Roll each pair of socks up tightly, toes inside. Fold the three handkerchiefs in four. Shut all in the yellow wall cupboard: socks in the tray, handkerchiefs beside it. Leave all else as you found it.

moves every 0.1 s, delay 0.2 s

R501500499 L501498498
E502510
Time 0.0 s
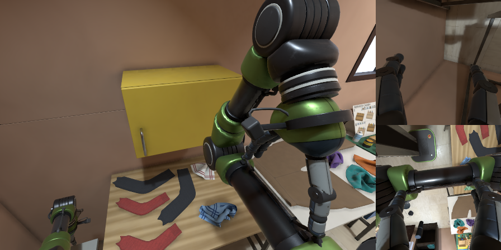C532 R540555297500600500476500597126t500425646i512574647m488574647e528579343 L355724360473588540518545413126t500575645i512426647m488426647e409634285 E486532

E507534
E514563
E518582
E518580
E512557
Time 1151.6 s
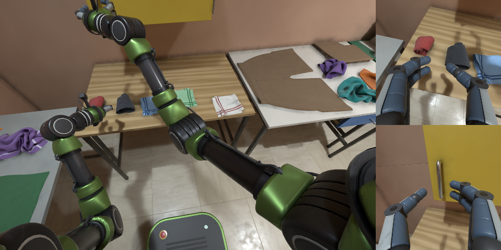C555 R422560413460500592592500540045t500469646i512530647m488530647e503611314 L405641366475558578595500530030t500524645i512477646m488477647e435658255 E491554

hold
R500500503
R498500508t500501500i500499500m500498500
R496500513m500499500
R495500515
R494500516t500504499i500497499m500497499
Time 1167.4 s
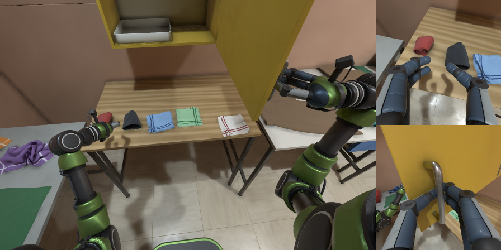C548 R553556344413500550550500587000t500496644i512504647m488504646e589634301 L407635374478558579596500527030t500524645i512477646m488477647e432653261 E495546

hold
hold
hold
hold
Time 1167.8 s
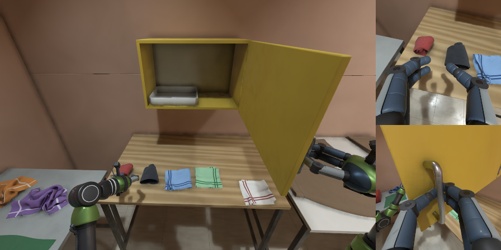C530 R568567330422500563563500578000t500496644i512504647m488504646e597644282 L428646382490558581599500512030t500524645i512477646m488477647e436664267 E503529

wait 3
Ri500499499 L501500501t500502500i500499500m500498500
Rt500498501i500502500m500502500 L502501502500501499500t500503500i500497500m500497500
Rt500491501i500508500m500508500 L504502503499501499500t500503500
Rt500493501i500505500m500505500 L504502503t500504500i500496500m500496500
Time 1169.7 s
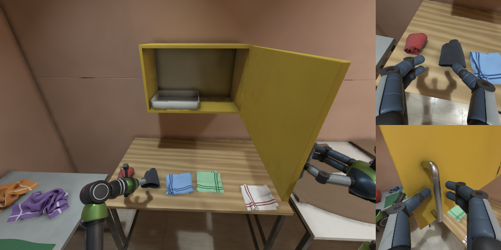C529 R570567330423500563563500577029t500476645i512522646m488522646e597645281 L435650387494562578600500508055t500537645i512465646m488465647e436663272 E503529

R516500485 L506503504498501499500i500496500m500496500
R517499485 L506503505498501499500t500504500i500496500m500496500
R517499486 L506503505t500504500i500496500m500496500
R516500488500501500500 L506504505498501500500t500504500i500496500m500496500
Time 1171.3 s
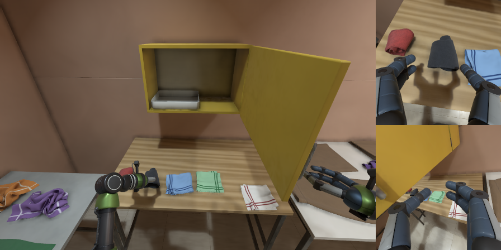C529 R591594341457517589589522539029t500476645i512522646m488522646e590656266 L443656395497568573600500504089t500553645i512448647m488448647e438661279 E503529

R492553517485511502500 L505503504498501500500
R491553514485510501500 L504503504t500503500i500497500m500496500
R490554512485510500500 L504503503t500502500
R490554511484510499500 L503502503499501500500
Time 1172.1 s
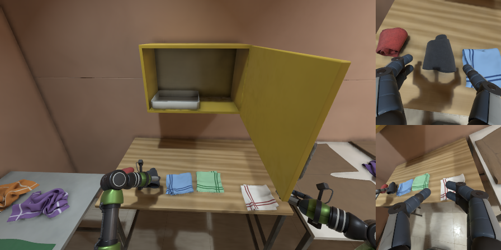C529 R587630351478547586594532506029t500476645i512522646m488522646e572664256 L446658397499570571600500502099t500559646i512443647m488442647e438660282 E503529

R482553502484505496500 L500499499
R480553500485504496500
R479553497485503495500
R478552495485502494500
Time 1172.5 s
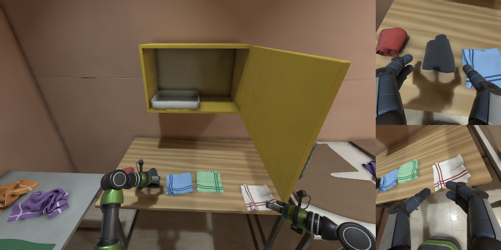C529 R582649353486562577596529494029t500476645i512522646m488522646e564666251 L446658398499571571600500502099t500559646i512443647m488442647e438659282 E503529

R477552493485501493500
R477551492485501492500
R476551490485500492500
R477548489486499491500
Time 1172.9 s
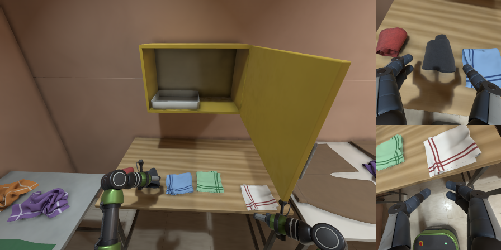C529 R575667351492575565597521487029t500476645i512522646m488522646e559668246 L446658398499571571600500502099t500559646i512443647m488442647e438659282 E503529

R483533491490499493500
R490518494
hold
hold
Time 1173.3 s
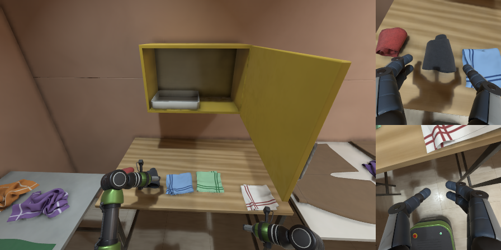C529 R568682348500584554598510486029t500476645i512522646m488522646e555668242 L446658398499571571600500502099t500559646i512443647m488442647e439659282 E503529

hold
hold
hold
hold
R501499500
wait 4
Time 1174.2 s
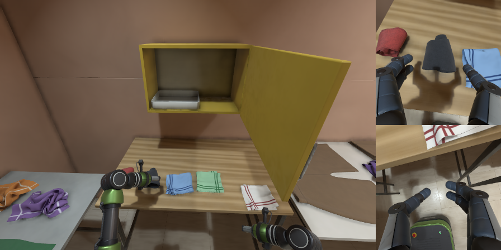C529 R568682348500585553599509486029t500476645i512522646m488522646e555668241 L446658398499571571600500502099t500559646i512443647m488442647e439659282 E503529

R500497499
R500494499e501496502 L500500499e500497498
R500490499e501491501 Le500493497
R500486499e500486501 Le501488494
R500482499e500482501 Le501485493
R500479499e500478501 Le501482492
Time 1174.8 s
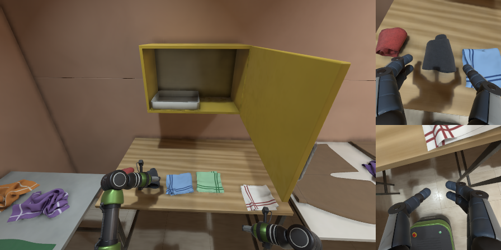C529 R568681348500585553599509486029t500476645i512522646m488522646e555668241 L446659398499571571600500502099t500559646i512443647m488442647e439659281 E503529

R500476499e500476501 Le501480491
R500474499e500474501 Le501478491
R500473499e500473501 Le501477491
R500473499e500473501 Le501476492
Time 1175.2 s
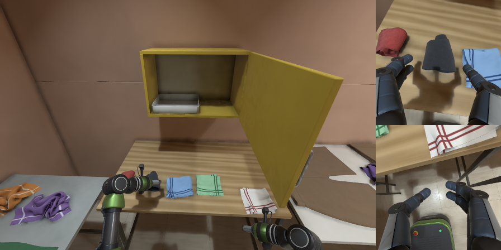C529 R571679349500585553598509485029t500476645i512522646m488522646e558665242 L450663399499571571600500501099t500559646i512443647m488442647e442658280 E503529

R500474499e500473501 Le501476492
R500475499e500475501 Le501478493
R500477499e501477501 Le501480495
R500480499e501481501 L500499499e500482496
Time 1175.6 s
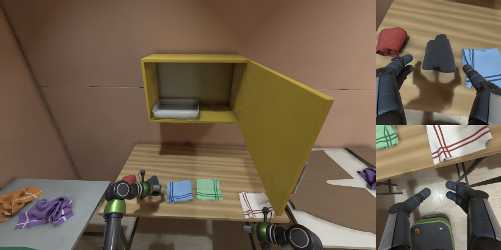C528 R568679346500585553599509486029t500476645i512522646m488522646e556665239 L447672395499571571600500502099t500559646i512443647m488442647e440659274 E503529

R500484499e501484501 Le500486497
R500488500e501489501
Re501493501
hold
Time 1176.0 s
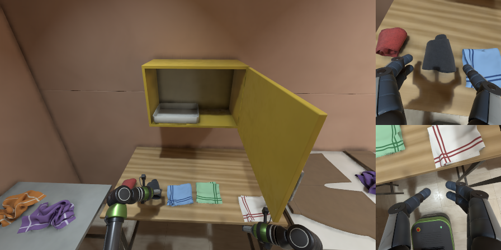C528 R571678343500585553598509485029t500476645i512522646m488522646e557664237 L450677394500571571600500501099t500559646i512443647m488442647e442658271 E503529

R500498499
hold
hold
L500498498
L499498497 B501500499
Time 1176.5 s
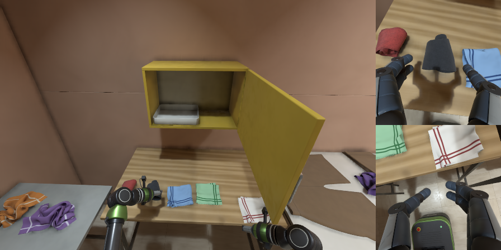C529 R571683348501585553598509484029t500476645i512522646m488522646e557669242 L450684400500571571600500501099t500559646i512443647m488442647e442663276 E503529

L498499495 B503500499
L496499493 B505500498
L495500491500499500500 B507500497
L494499488 B508500496
L493500485 B510500495
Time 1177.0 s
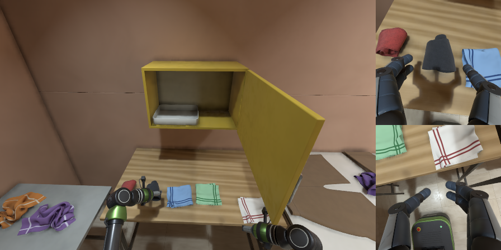C528 R571683349501585553598509484029t500476645i512522646m488522646e557669243 L450683399500570571600500501099t500559646i512443647m488442647e442663276 E503529

L491499482500499500500 B511500494
L490499481500498500500 B513499494
L489499479 B514499494
L489499478500498500500 B515500493
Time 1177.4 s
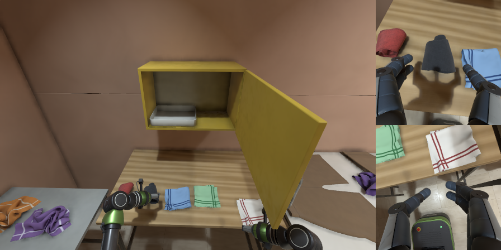C528 R570679347500585553598509485029t500476645i512522646m488522646e557665240 L446680392498570571600500502099t500559646i512443647m488442647e441661269 E503529

L489500476500498500500 B516500492
L488499474 B516499492
L488500473500498500500 B517499492
L488499473500498500500 B517500492
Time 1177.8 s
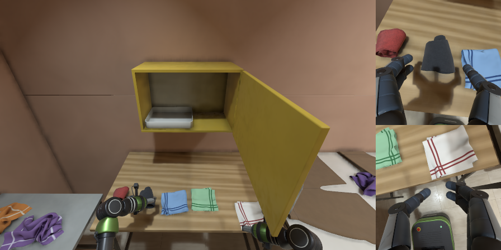C530 R569683347501585553598509484029t500476645i512522646m488522646e555669240 L441684386497571571600500504099t500559646i512443647m488442647e439667263 E503529

L488499474500498500500 B517500492
L487500474500498500500 B516500492
L488499474500498500500 B516499492
L489499474500498500500 B516499493
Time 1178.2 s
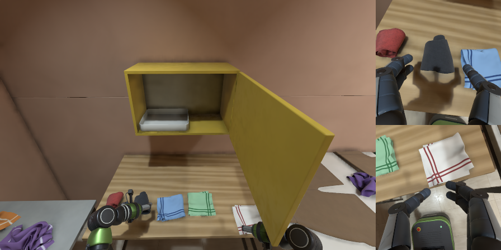C528 R572677346500585553598509485029t500476645i512522646m488522646e560663240 L440678375495571571600500507099t500559646i512443647m488442647e445662254 E503529

L490499476500498500500 B515500493
L491499478500498500500 B514500493
L491500479 B512500494
L492499481500498500500 B511500495
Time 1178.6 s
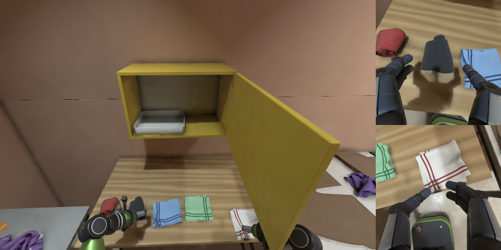C529 R567682347500585553598509485029t500476645i512522646m488522646e554668240 L432682368494570571600500509099t500559646i512443647m488442647e440667248 E503529

L493499483 B510500495
L494499486 B508499496
L496500488 B506499497
L497499491 B505500498
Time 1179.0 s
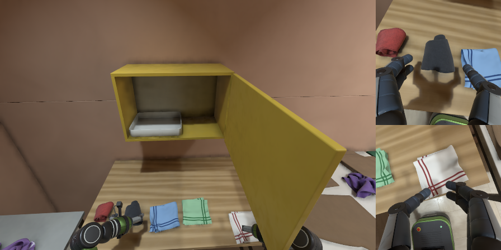C530 R570683346500585553599509485029t500476645i512522646m488522646e558669239 L432684360492570571599500511099t500559646i512443647m488442647e446669241 E503529

L498499493
hold
hold
hold
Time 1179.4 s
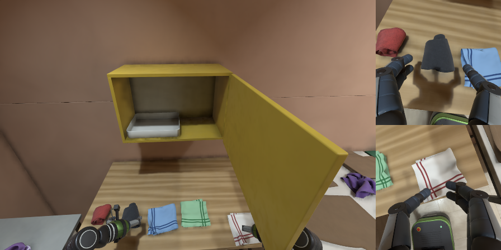C529 R572682345500585553599509485029t500476645i512522646m488522646e559668238 L432682356492571570599500511099t500559646i512443647m488442647e448668237 E503529

hold
hold
E502504
E508519
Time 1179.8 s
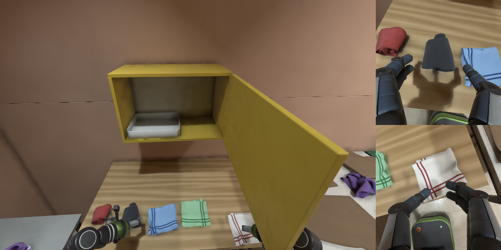C529 R572682345500585553599509485029t500476645i512522646m488522646e559668239 L432682356492571570599500511099t500559646i512443647m488442647e448668237 E503529

E516537
E519545
E515535
hold
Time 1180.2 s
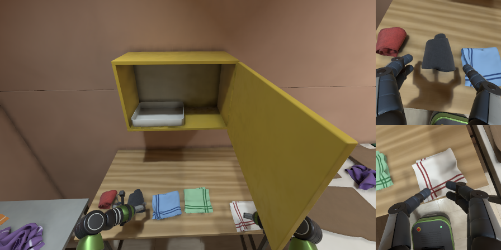C532 R575680343501585553598509483029t500476645i512522646m488522646e560666237 L436681358494571571600500509099t500559646i512443647m488442647e449666239 E505533

hold
hold
hold
hold
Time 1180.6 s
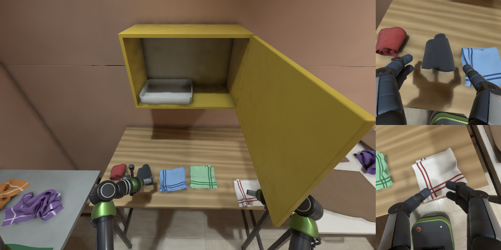C539 R577677344504585553597509478029t500476645i512522646m488522646e556663239 L439678366498571571600500503099t500559646i512443647m488442647e445663246 E507539

hold
L500503502
L499506506
L499510510
L499511512
L500513514
L499513515
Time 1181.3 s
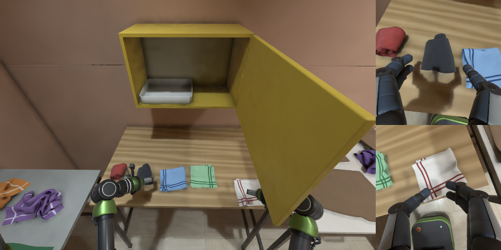C539 R577677344504585553597509477029t500476645i512522646m488522646e556663239 L439680368498571571600500503099t500559646i512443647m488442647e445663248 E507539

L499514515
L499514514
L499513514
L500514514500499500500
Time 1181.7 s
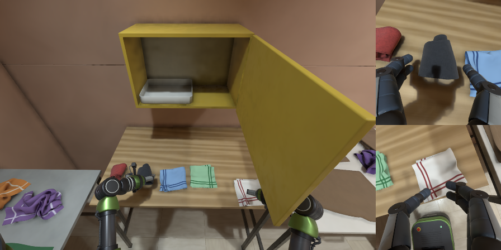C539 R577677344504585553597509477029t500476645i512522646m488522646e556663239 L439685373498571571600500503099t500559646i512443647m488442647e444663251 E507539

L500513514
L499513514
L499512513
L499510511
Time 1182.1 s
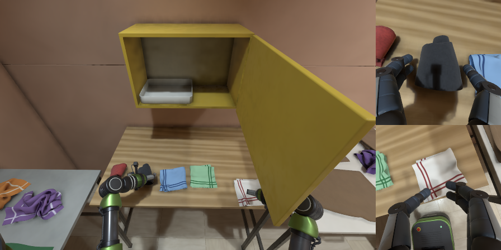C539 R577677344504585553597509477029t500476645i512522646m488522646e556663239 L439689378497571571600500504099t500559646i512443647m488442647e443663255 E507539

L500506507
hold
hold
L500500499t500498500i500502500m500503500
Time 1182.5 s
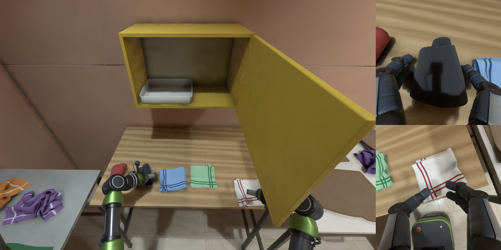C539 R577677344504585553597509477029t500476645i512522646m488522646e556663239 L438693382497571571600500504099t500559646i512443647m488442647e442663258 E507539

Lt500497500m500502500
Lt500498500m500502500
Lt500497500i500502500m500502500
Lt500494500i500505500m500505500
Lt500492501i500507501m500506501
Lt500492500i500507500m500507500
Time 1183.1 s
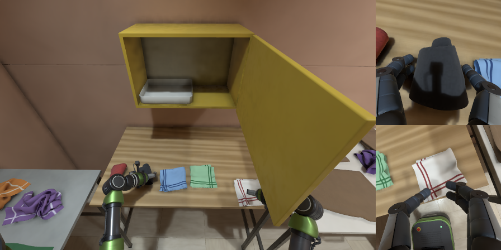C539 R577677344504585553597509477029t500476645i512522646m488522646e556663239 L438693382497571571600500504094t500556646i512445647m488444647e442663259 E507539

Lt500502500i500499500m500501500
Lt500502499i500500499m500502499
hold
Lt500497500i500503500m500504500
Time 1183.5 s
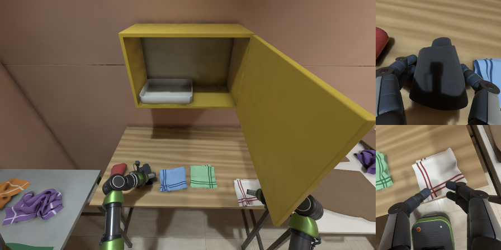C539 R577677344504585553597509477029t500476645i512522646m488522646e556663239 L438693382497571571600500504084t500550646i512450647m488449647e442663259 E507539

Lt500496500m500503500
Lt500493500i500505500m500505500
Lt500491500i500507500m500507500
Lt500491500i500507500m500508500
Lt500492500i500508500m500508500
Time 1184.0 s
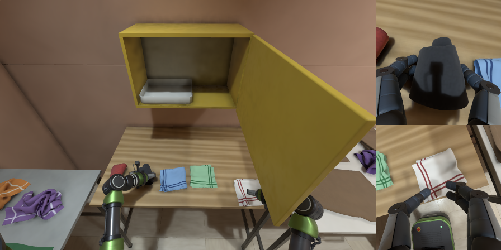C539 R577677344504585553597509477029t500476645i512522646m488522646e556663239 L438693382497571571600500504078t500547645i512452647m488452646e442663259 E507539

Lt500492499i500508500m500509500
Lt500493499i500508500m500508500
Lt500493499i500507499m500508499
Lm500507500
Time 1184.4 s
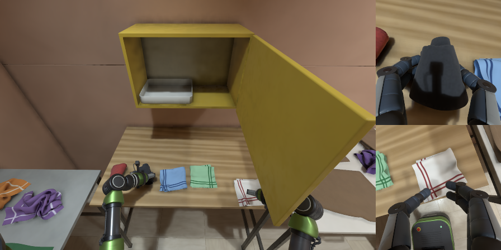C539 R577677344504585553597509477029t500476645i512522646m488522646e556663239 L438693382497571571600500504060t500537645i512461647m488460646e442663259 E507539

Lt500496500i500504500m500506500
Li500503500
Lt500497500i500504500m500504500
Lt500497500i500504500m500504500
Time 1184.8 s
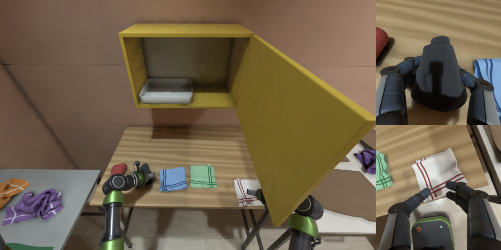C539 R577677344504585553597509477029t500476645i512522646m488522646e556663239 L438693382497571571600500504046t500531644i512468646m488467646e442663259 E507539

Lt500496500i500504500m500505500
Lt500494499i500505499m500506499
Lt500494499i500505499m500506499
Lt500495499i500505499m500506499
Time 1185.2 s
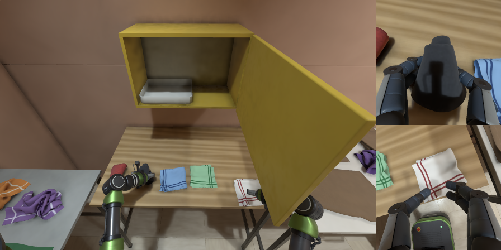C539 R577677344504585553597509477029t500476645i512522646m488522646e556663239 L438693382497571571600500504039t500527644i512472646m488471646e442663259 E507539

Li500504500
Lt500497500m500504500
Lt500497500i500503500
Lt500497500i500503500m500504500
Lt500496500i500504500
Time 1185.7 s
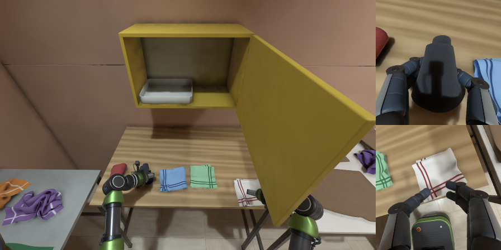C539 R577677344504585553597509477029t500476645i512522646m488522646e556663239 L438693382497571571600500504028t500522644i512477646m488476646e442663259 E507539

Lm500504499
Lt500496499i500504499m500505499
Lt500495499i500504499m500505499
Li500504499m500505499
hold
Li500503500
Lt500499500i500502500m500502500
Lt500500501i500501500m500501500
hold
Lt500500501m500501500
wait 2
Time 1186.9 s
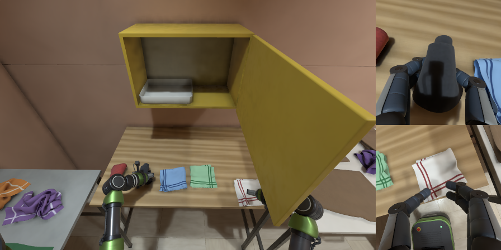C539 R577677344504585553597509477029t500476645i512522646m488522646e556663239 L438693382497571571600500504021t500519645i512481646m488480646e442663259 E507539

Lt500497499i500502500m500503500
Lt500494498i500504499m500505499
Lt500496499i500503500m500504500
L500498499t500498499i500502500
L500496499i500502500
L500492500t500498499
L500488500
L500483501
L500481500
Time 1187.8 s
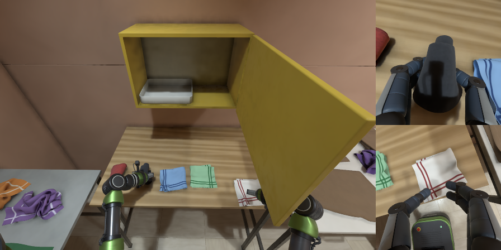C539 R577677344504585553597509477029t500476645i512522646m488522646e556663239 L438693382497571571600500504021t500519645i512481646m488481647e442663259 E507539

L500480501m500502499
L500479501
L501477501
L501477501
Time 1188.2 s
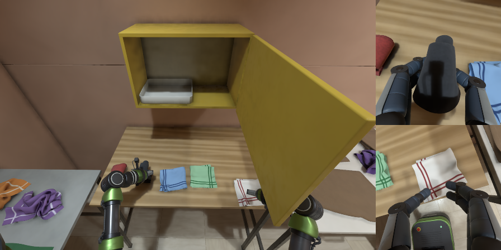C539 R577677344504585553597509477029t500476645i512522646m488522646e556663239 L438687383497571571600500504020t500519645i512481646m488481647e442663260 E507539

L502476501
L503477501
L503477501
L504477501
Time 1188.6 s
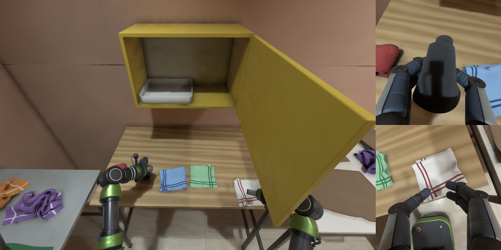C539 R577677344504585553597509477029t500476645i512522646m488522646e556663239 L439680383497571571600500504020t500519645i512481646m488481646e442663262 E507539

L504477502
L505478502
L505479501
L505480501
